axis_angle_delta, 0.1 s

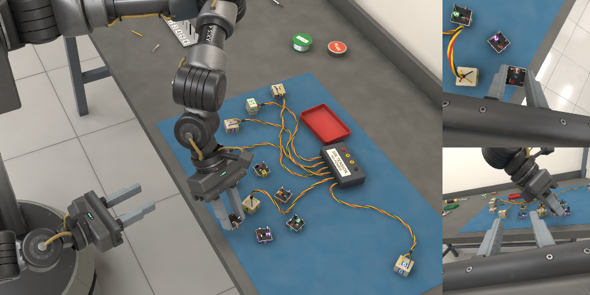R 466 317 101, -14 99 1, 99 14 5, 43. L 552 474 45, 55 12 -83, 32 -95 7, 28. Camera 1160 91 1061, -58 33 -75, 46 89 4

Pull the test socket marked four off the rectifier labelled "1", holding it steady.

right position: 0.0 0.0 0.0; rotation: -0.99 0.10 0.02 0.1
left position: 0.4 0.5 -2.1; rotation: 0.99 0.05 0.12 4.3; gripper: 0.0
